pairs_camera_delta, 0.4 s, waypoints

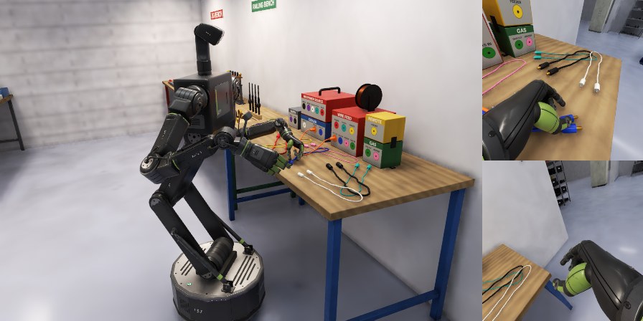R 144 13 1216, 65 38 65, 60 26 -75, 19, tips 15 23 124, 15 71 125, 6 43 74, -10 40 66, -22 39 59. L 272 -11 1801, -20 93 -32, -94 -8 34, 13, tips 15 -27 125, 15 -66 125, 6 -44 74, -10 -40 66, -21 -40 59. Base. Camera 1457, -5 -94 -34

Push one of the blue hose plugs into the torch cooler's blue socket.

R: position x=+0 y=+0 z=+0 rotation rx=-0.1 ry=+0.0 rz=+0.0 grip=-1 thumb thumb_x=+0 thumb_y=+0 thumb_z=+0 index index_x=+0 index_y=+0 index_z=+0 middle middle_x=+0 middle_y=+0 middle_z=-1 ring ring_x=+0 ring_y=+0 ring_z=-1 little little_x=+0 little_y=+0 little_z=+0 | L: position x=-1 y=+7 z=+4 rotation rx=+0.0 ry=+0.0 rz=+0.0 grip=-1 thumb thumb_x=+0 thumb_y=+0 thumb_z=+0 index index_x=+0 index_y=+0 index_z=+0 middle middle_x=+0 middle_y=+0 middle_z=+0 ring ring_x=+0 ring_y=+0 ring_z=+0 little little_x=+0 little_y=+0 little_z=+0 | base forward=+0 left=+0 turn_left=+0.0
